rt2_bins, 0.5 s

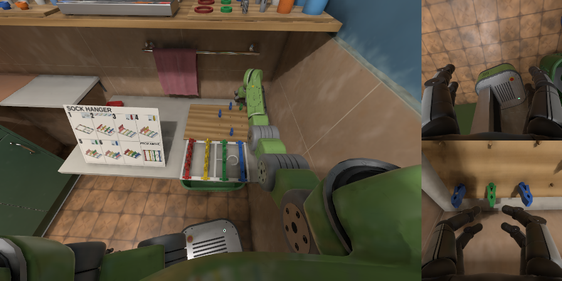R 790 -363 895, 51 -13 -85, 25 97 0, 36, tips 19 -26 146, 18 26 147, -18 26 147, -18 -26 146. L 83 439 684, 0 0 -100, 91 -42 0, 126, tips 18 74 147, 18 -74 147, -18 -74 147, -18 74 147. Base. Head -12 54. Camera 104 -15 1471, 57 -12 -81, -20 -98 0

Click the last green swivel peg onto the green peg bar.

0 128 129 107 130 128 128 255 128 136 128 128 120 127 128 119 127 128 136 128 128 128 128 128 128 128 0 128 128 128 128 128 128 128 128 128 128 128 128 128 128 128 128 128
